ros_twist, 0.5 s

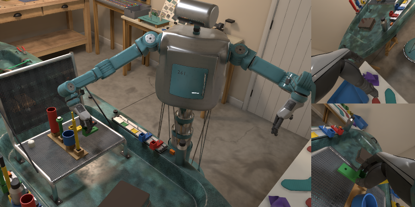R 504 -450 117, 3 4 -100, 50 87 5, 22, tips 15 27 124, 24 63 126, 6 65 125. L 430 460 307, -23 20 -95, -73 61 30, 96, tips 15 12 123, 21 -106 124, 4 -106 125. Base. Camera 1565 93 1066, -82 -15 -55, -22 97 6

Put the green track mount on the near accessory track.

right_twist: {linear: {x: -0.001, y: -0.001, z: 0.074}, angular: {x: 0.00, y: 0.00, z: 0.00}}
right_gripper: {position: 0.007}
right_thumb: {thumb_x: 0.000, thumb_y: 0.000, thumb_z: 0.000}
right_index: {index_x: 0.000, index_y: 0.000, index_z: 0.000}
right_middle: {middle_x: 0.000, middle_y: 0.000, middle_z: 0.000}
left_twist: {linear: {x: 0.000, y: 0.000, z: 0.076}, angular: {x: 0.00, y: 0.00, z: 0.00}}
left_gripper: {position: 0.096}
left_thumb: {thumb_x: 0.000, thumb_y: 0.000, thumb_z: 0.000}
left_index: {index_x: 0.000, index_y: 0.000, index_z: 0.000}
left_middle: {middle_x: 0.000, middle_y: 0.000, middle_z: 0.000}
cmd_vel: {linear: {x: 0.000, y: 0.000}, angular: {z: 0.000}}
